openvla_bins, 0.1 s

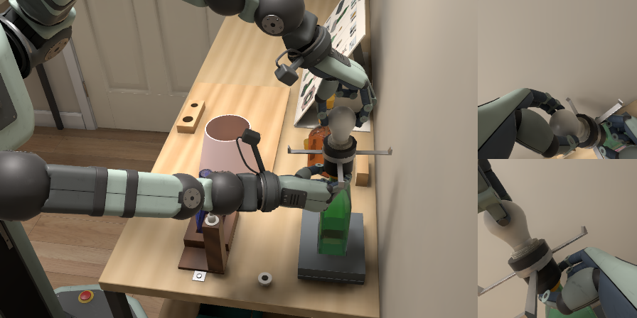R 163 24 831, 67 -33 67, 74 41 -53, 15, tips 13 20 104, 15 58 105, 6 38 52, -9 37 46. L 159 -63 764, 5 77 64, -100 6 1, 37, tips 13 -13 105, 21 -63 105, 6 -64 105, -8 -34 52. Base. Camera 1545, -5 -77 -64

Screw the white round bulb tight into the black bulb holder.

128 128 128 128 128 128 1 128 126 129 128 130 129 128 128 128 128 128 128 128 129 128 130 159 154 72 128 128 128 128 128 128 128 128 128 128 128 127 128 128 128
